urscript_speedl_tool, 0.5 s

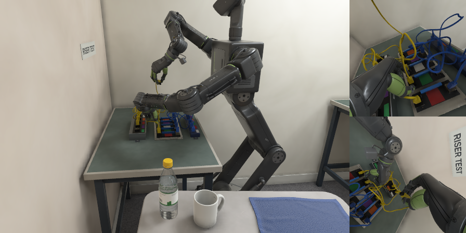R -88 269 1265, -10 90 43, -93 8 -36, 7, tips 15 34 124, 24 56 126, 7 56 126, -10 43 56, -22 42 51. L -96 498 1212, 33 94 8, 10 5 -99, 20, tips 15 -22 124, 15 -69 126, 6 -44 74, -10 -40 65, -22 -40 58. Base. Camera 553, 0 35 94, 100 1 0

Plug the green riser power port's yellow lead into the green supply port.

speedl(in_tool([0.000, 0.000, 0.000, 0.00, 0.00, 0.00]), a=5) # right
rq_move(255) # right
set_thumb([0.003, 0.000, 0.000]) # right
set_index([0.000, 0.000, 0.000]) # right
set_middle([0.000, 0.000, 0.000]) # right
set_ring([0.000, 0.000, 0.000]) # right
set_little([0.000, 0.000, 0.000]) # right
speedl(in_tool([0.027, -0.001, -0.139, 0.00, 0.00, 0.00]), a=5) # left
rq_move(211) # left
set_thumb([-0.001, -0.007, 0.000]) # left
set_index([0.000, 0.000, 0.000]) # left
set_middle([0.000, 0.000, 0.000]) # left
set_ring([0.000, 0.000, 0.002]) # left
set_little([0.000, 0.002, 0.002]) # left
set_base([0.000, 0.000, 0.000])
